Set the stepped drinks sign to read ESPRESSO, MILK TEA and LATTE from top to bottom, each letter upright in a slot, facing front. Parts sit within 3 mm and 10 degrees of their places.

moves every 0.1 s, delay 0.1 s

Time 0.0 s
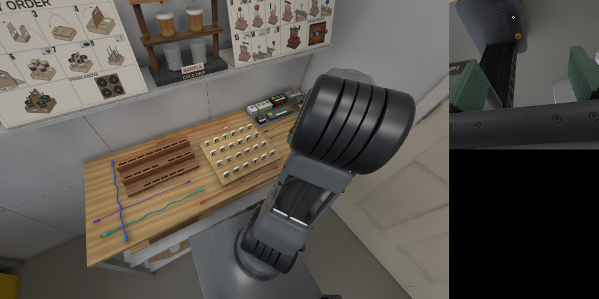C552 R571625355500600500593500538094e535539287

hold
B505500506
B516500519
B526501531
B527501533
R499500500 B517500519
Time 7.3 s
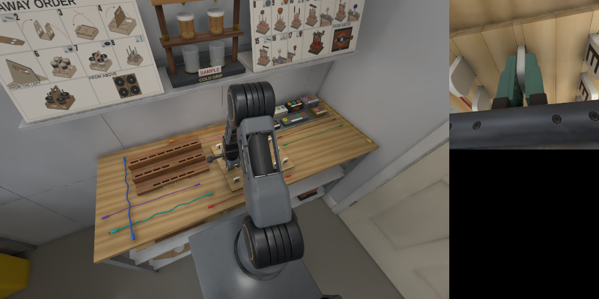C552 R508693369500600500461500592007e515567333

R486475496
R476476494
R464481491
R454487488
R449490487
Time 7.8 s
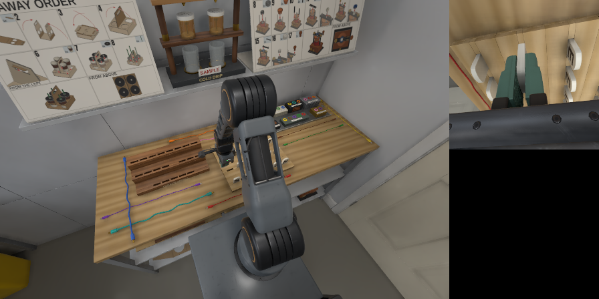C552 R498681367500600501461499592007e511559325

R447491487
R447493487
R446495487
R446497487
R446498487
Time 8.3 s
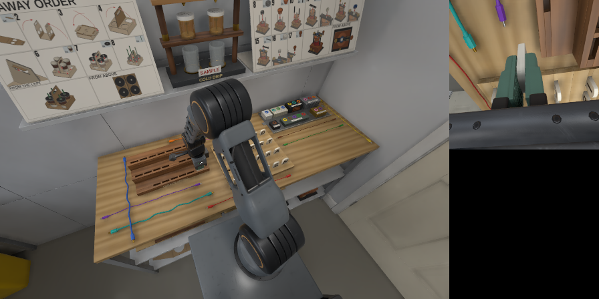C552 R466676359500600500461500592007e494560317

R446499487
R446501487
R446503487
R447504486
R453505487
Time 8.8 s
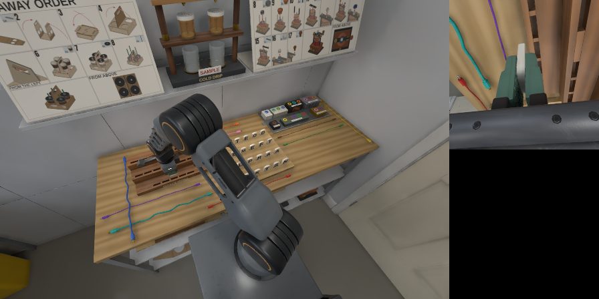C552 R439677352500600500461500592007e482565313

R460504490
R472503494
R483502496
R492501498
hold
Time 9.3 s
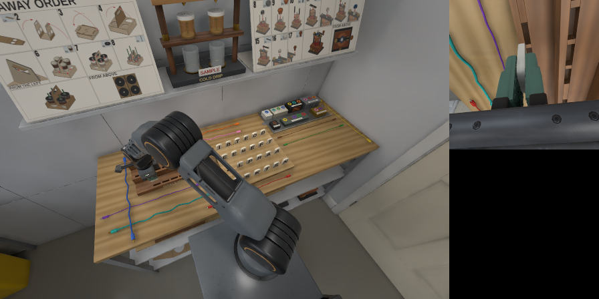C552 R420679347500600500461500592007e473574311

hold
hold
hold
R501509502
R502519504
R501524503
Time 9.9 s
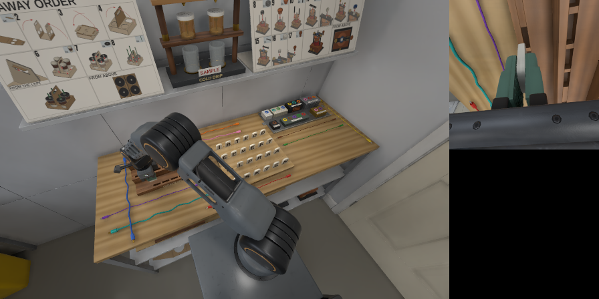C552 R419680348500600500461500592007e472575311

R500523501
R500519500
R501514500
R501510500
R500508500
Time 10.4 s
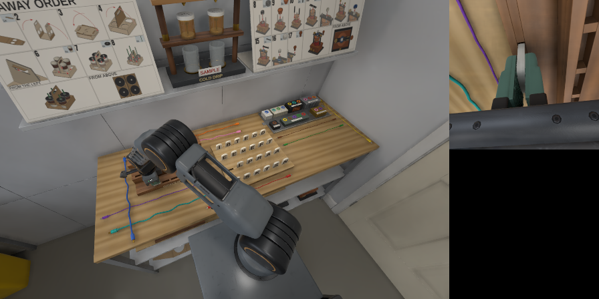C552 R420691348500600500461500592007e469582314

R500505501
R500502501
hold
hold
R500500500500500500514
hold
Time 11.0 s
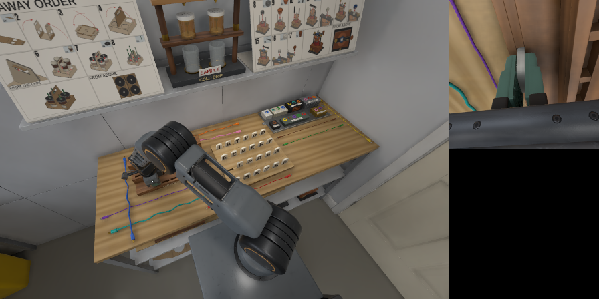C552 R420694349500600500461500592007e469584314

hold
hold
hold
hold
hold
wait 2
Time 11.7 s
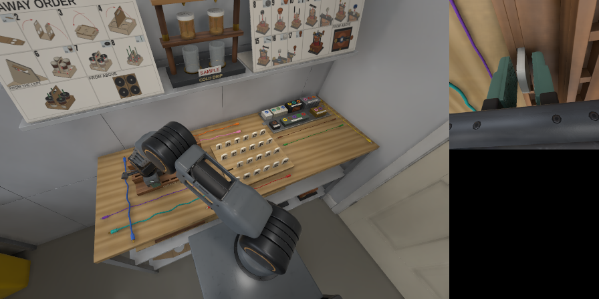C552 R420694348500600500461500592021e469584314

hold
R500496500
R501491500
R506486502
R513482504
R524482508
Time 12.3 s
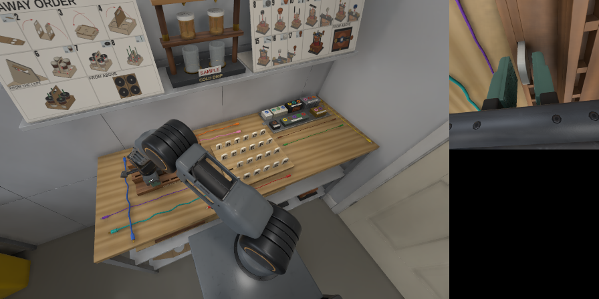C552 R422689349500600500461500592021e472579314

R535485511
R545490514
R551493516
R552495517
R552495516
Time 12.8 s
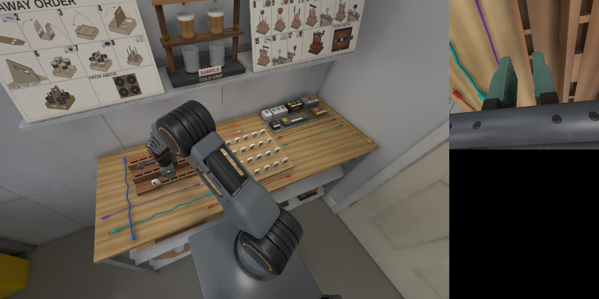C552 R444683356499600500461500592021e485567318

R553496516
R553496517
R553497517
R552497516
R552498516
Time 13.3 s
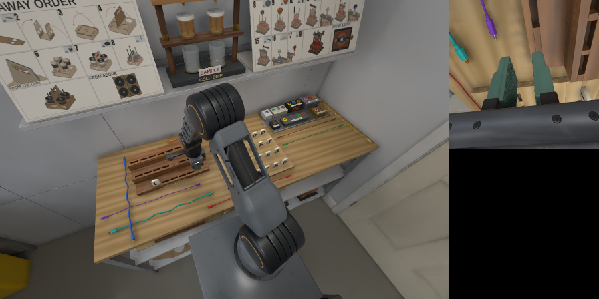C552 R470681364499600500461500592021e497562322

R553499517
R553501517
R553501517
R553502517
R553503517
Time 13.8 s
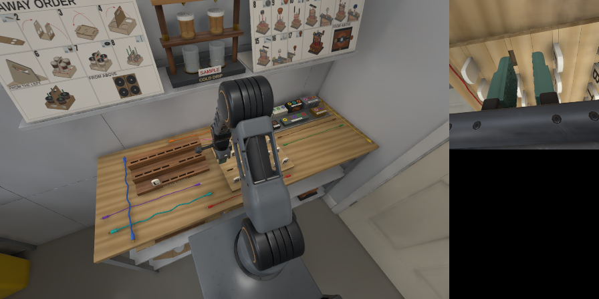C552 R499680373499600500461500592021e513561327

R553504517
R552504517
R552504517
R552505516
R553506516
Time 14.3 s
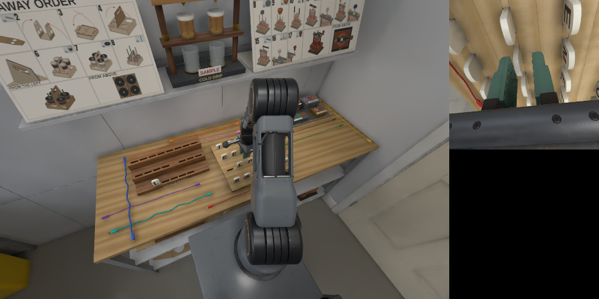C552 R529682382499600500461500592021e528564332

R552506516
R547505515
R540505513
R528504509
R516502505
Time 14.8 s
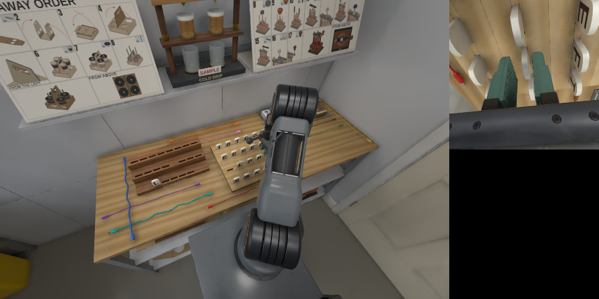C552 R555685390499600500461500592021e542572336

R507500502
R502500501
hold
hold
hold
hold
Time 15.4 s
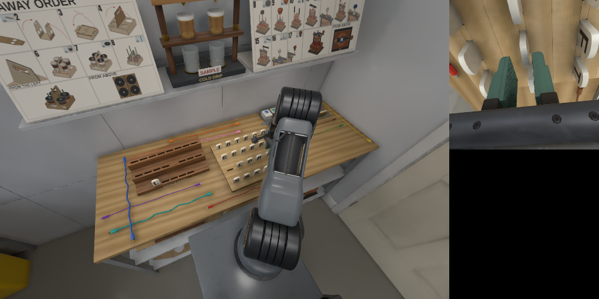C552 R560686391500600500461500592021e545573337

R499511501
R498522501
R499523501
R500517500
R500509499
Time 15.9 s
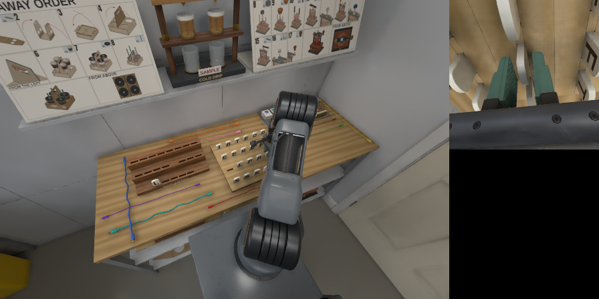C552 R559694392500600500461500592021e545579340

R500503500
hold
R500500500
R500500500500500500479
hold
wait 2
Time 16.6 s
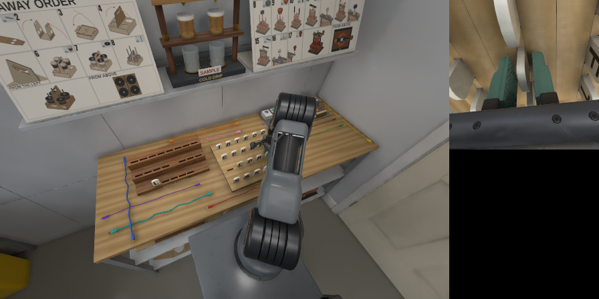C552 R559695392500600500461500592013e545580340

hold
hold
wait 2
R500496500
R500491500
R499482499
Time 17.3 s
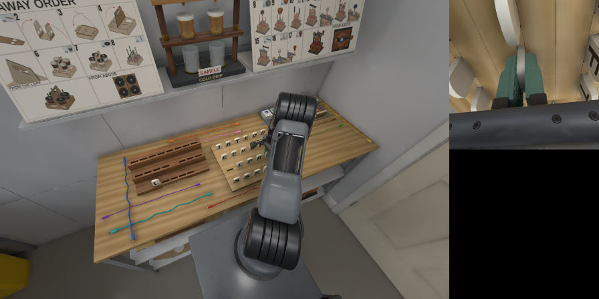C552 R559693392500600500461500592007e545578340

R496475499
R489470497
R481469494
R470475490
R460483488
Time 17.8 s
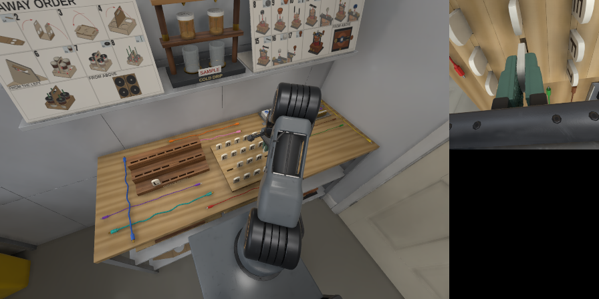C552 R551679389500600500461500592007e539566333

R453491486
R449495485
R448497484
R447497484
R448497485
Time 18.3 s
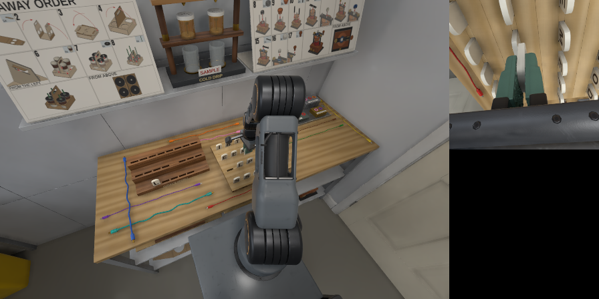C552 R526676382500600500461500592007e528560329

R448498485
R448498484
R448498484
R448498484
R447499485
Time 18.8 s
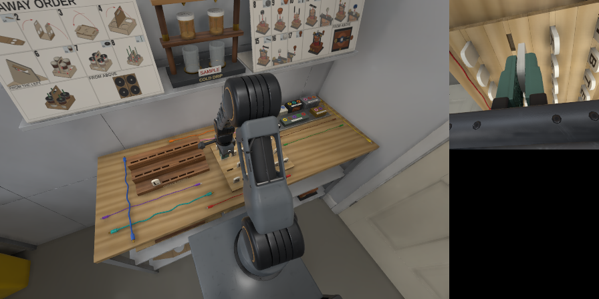C552 R497674373500600500461500592007e514557324

R447500485
R448502484
R448503484
R448503485
R448504485
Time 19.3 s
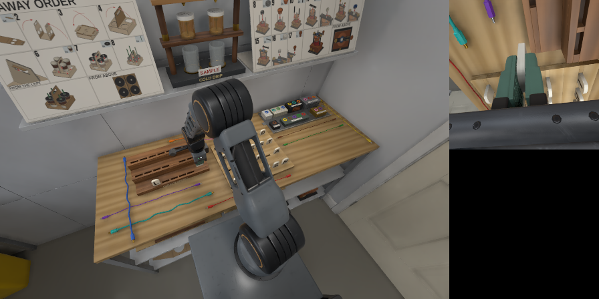C552 R469675364500600500461500592007e499559319

R448504484
R448505484
R450505485
R454505486
R461504488
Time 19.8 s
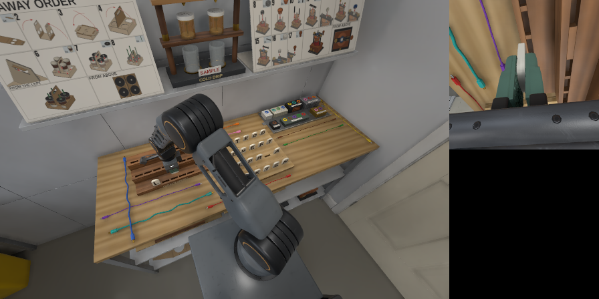C552 R441677356500600500461500592007e484566316

R472503492
R483502495
hold
R498500500
hold
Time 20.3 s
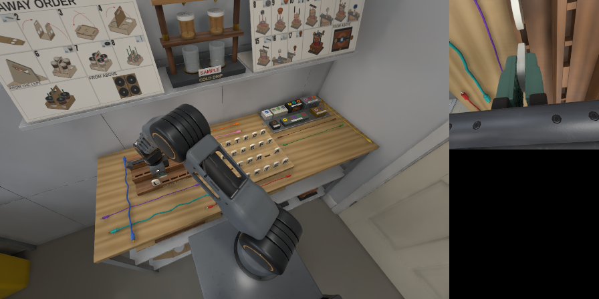C552 R430679352500600500461500592007e477571314

hold
R500509500
R500519500
R500524500
R500523500
R500518500
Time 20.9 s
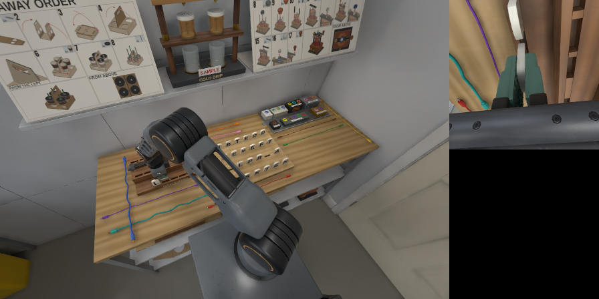C552 R429685352500600500461500592007e475575315

R500513500
R500510500
R501509500
R500505500
R500501500
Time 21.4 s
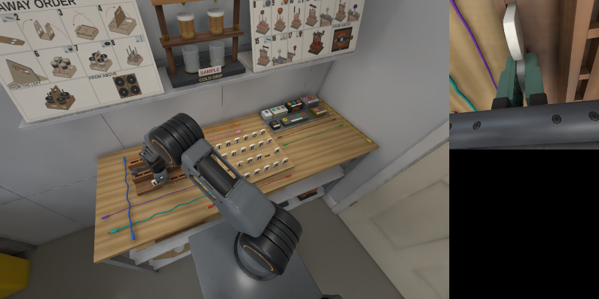C552 R429693352500600500461500592007e473580317

hold
hold
R500500500500500500514
hold
hold
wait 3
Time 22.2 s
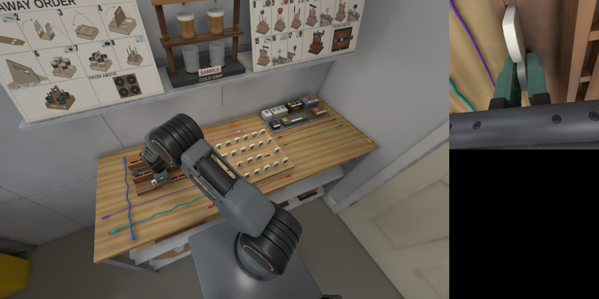C552 R429693352500600500461500592016e473580317

hold
hold
hold
hold
hold
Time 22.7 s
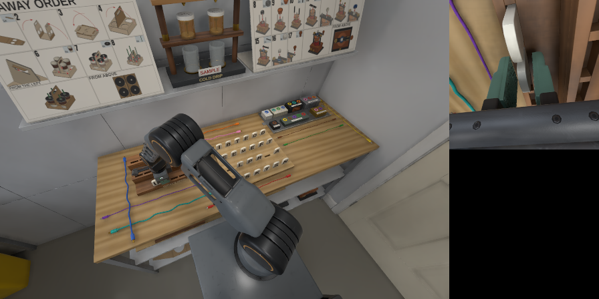C552 R429693352500600500461500592021e473580317

R500496500
R501492500
R503485500
R508480501
R518479503
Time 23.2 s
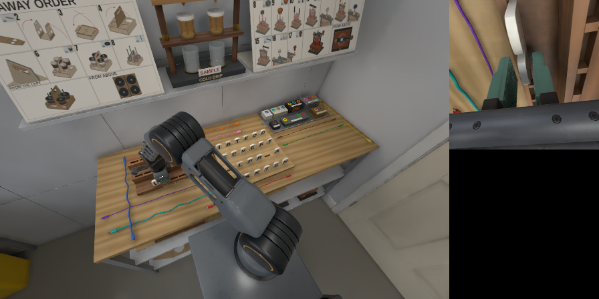C552 R430690352500600500461500592021e474577316

R529482504
R540487506
R547492507
R551494507
R552495507
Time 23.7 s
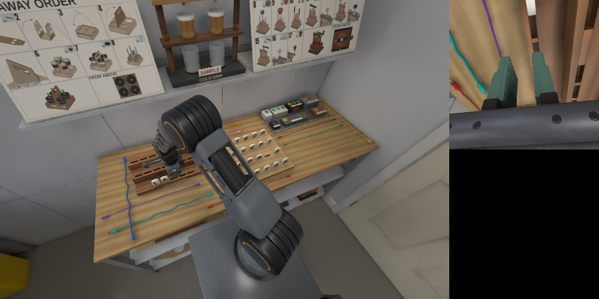C552 R447681355499600500461500592021e485566317

R553496507
R553497507
R553498508
R553499508
R553500508
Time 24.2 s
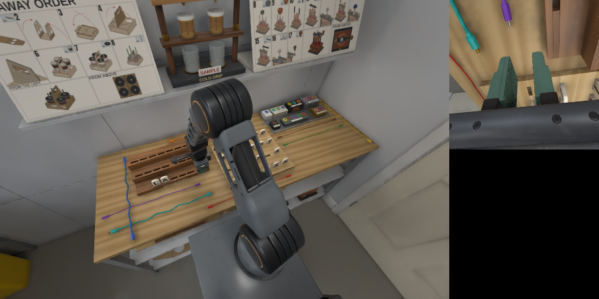C552 R477679359499600500461500592021e500558319

R552500508
R553502507
R553503507
R553504508
R553505508
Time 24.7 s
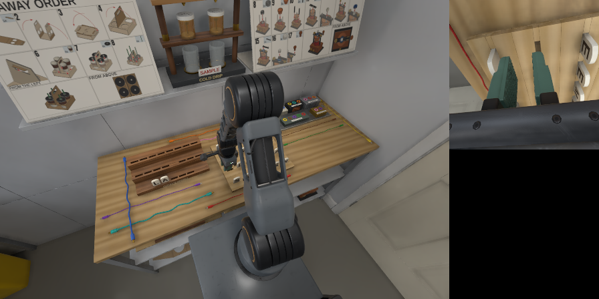C552 R505680362499600500461500592021e515556322

R553506508
R552506508
R552507508
R552508508
R548507507
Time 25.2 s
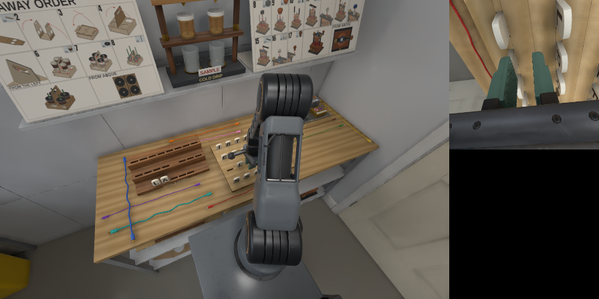C552 R534683366499600500461500592021e532558326

R541506506
R528505505
R517503503
R507501502
hold
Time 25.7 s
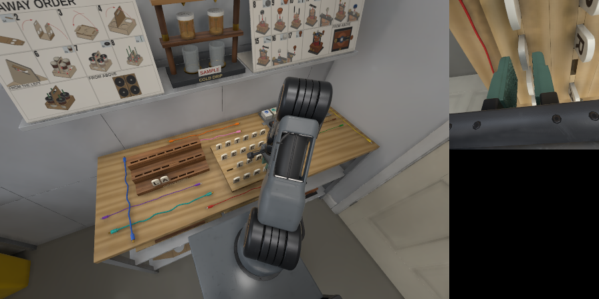C552 R553686369499600500461500592021e543562328

R500500500
hold
R500502500
R500512500
R500521500
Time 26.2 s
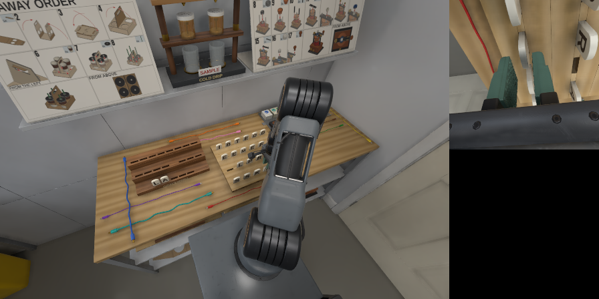C552 R554687369500600500461500592021e543563329

R500522500
R500517500
R499509500
hold
hold
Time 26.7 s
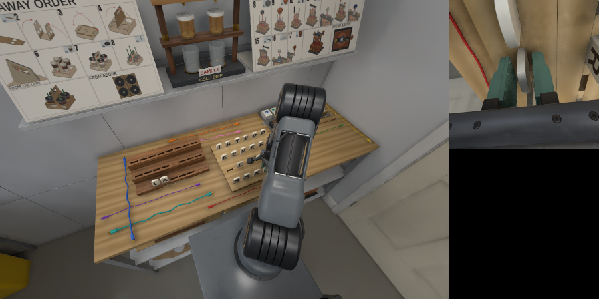C552 R554696369500600500461500592021e544569334

hold
R501500500500500500479
hold
hold
hold
hold
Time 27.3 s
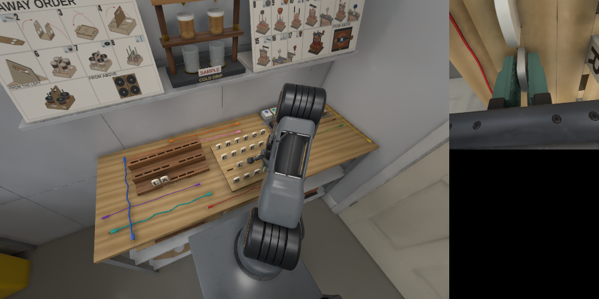C552 R554695369500600500461500592008e544569334

hold
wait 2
R499496500
R499491500
R499483499
R498476499
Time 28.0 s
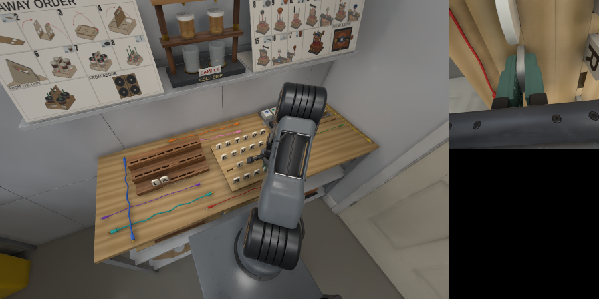C552 R554693369500600500461500592007e543566332

R492471500
R484469499
R473474497
R463481495
R456489496
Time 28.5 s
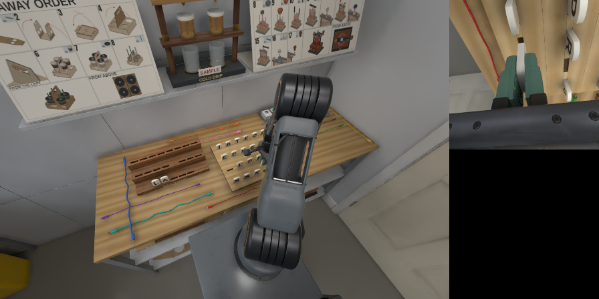C552 R546679368500600500461500592007e538557324

R451494495
R449497494
R448497495
R448498495
R449498495
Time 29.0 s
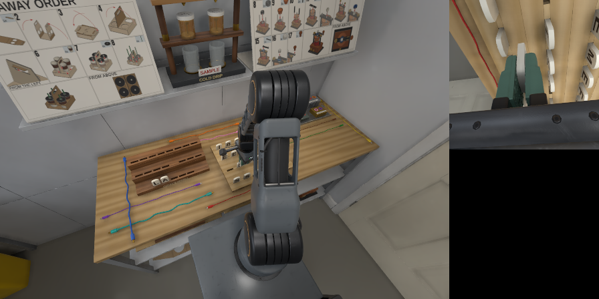C552 R520675365500600500461500592007e524553321

R449498495
R448498495
R448500494
R448501495
R449502495
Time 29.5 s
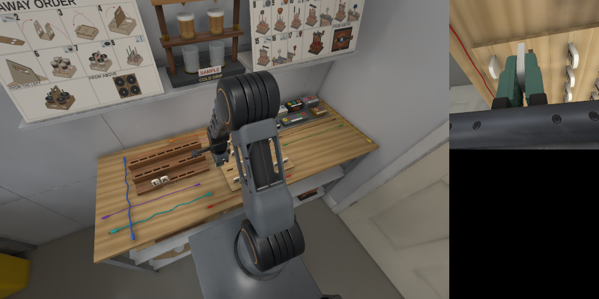C552 R489674362500600500461500592007e507555318

R448503495
R448504495
R449505494
R449506494
R450506495
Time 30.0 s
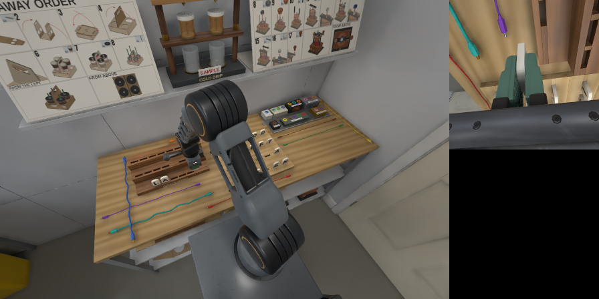C552 R464676359500600500461500592007e495559317

R455506496
R462505496
R473503497
R483502498
R493501499
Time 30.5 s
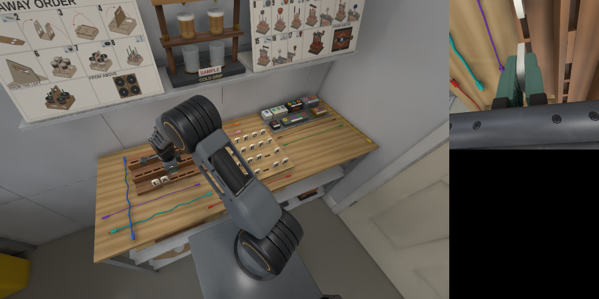C552 R441678357500600500461500592007e483567316

hold
hold
R500500501
hold
R500505500
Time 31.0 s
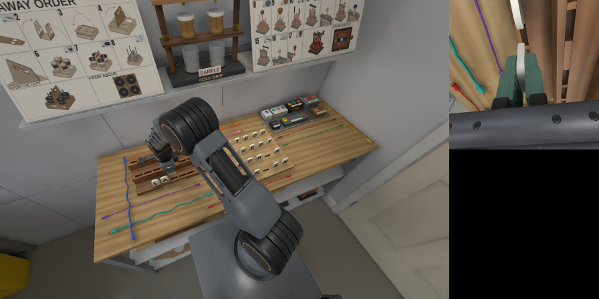C552 R439679357500600500461500592007e482568316

R500514500
R500521500
R500524500
R500521500
R500516500
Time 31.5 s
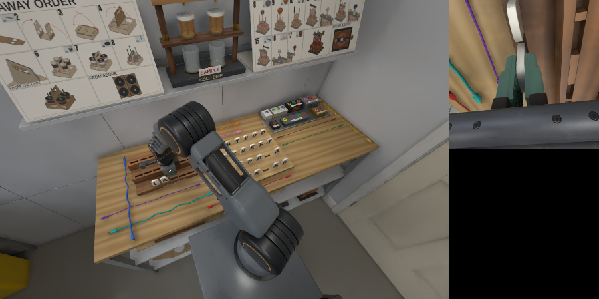C552 R439688356500600500461500592007e479575319

R500511500
R500509500
R501507500
hold
hold
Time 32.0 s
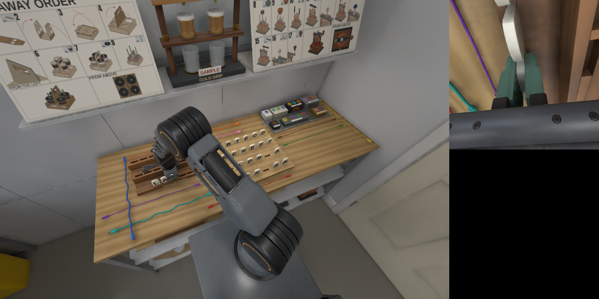C552 R439694356500600500461500592007e478577320

hold
R500500500500500500514
hold
hold
hold
hold
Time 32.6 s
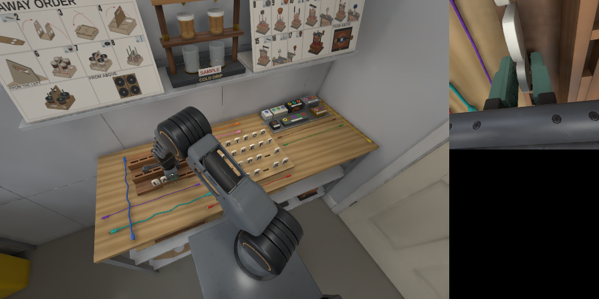C552 R439694356500600500461500592021e478577320

hold
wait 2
R500497500
R501492501
R505486502
R510482505
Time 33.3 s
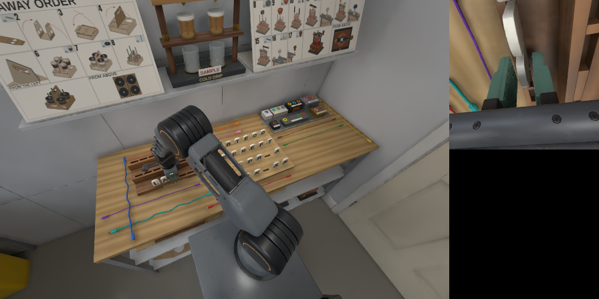C552 R440691357500600500461500592021e478576320

R520483510
R531486514
R540489518
R545492521
R547495522
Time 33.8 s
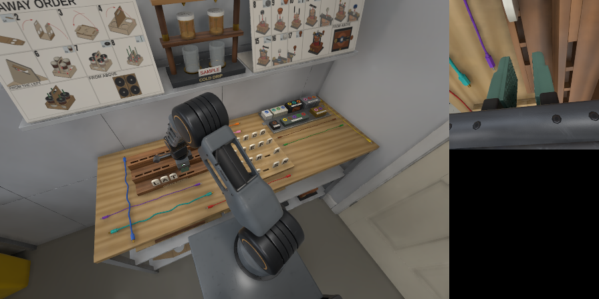C552 R458683365499600500461500592021e490567323

R548496522
R548495522
R548496522
R547497522
R547498522
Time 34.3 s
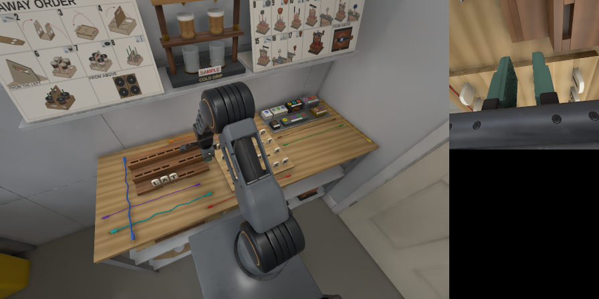C552 R484681377499600500461500592021e505565328

R547498522
R547499522
R547500522
R547501522
R548502522
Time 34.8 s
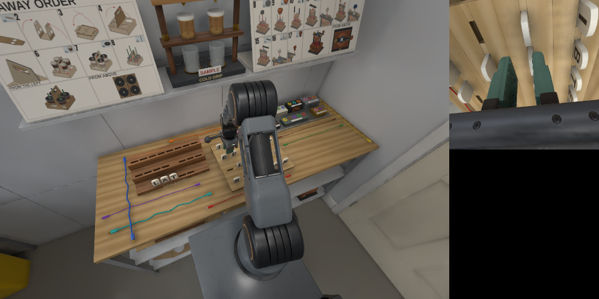C552 R508680388499600500461500592021e516566333

R548502522
R547503522
R547504521
R547504521
R547505522
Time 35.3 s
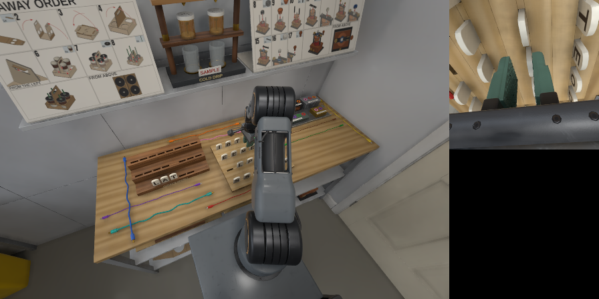C552 R534682400499600500461500592021e530573339

R547506522
R546506521
R542505519
R536505516
R525503512
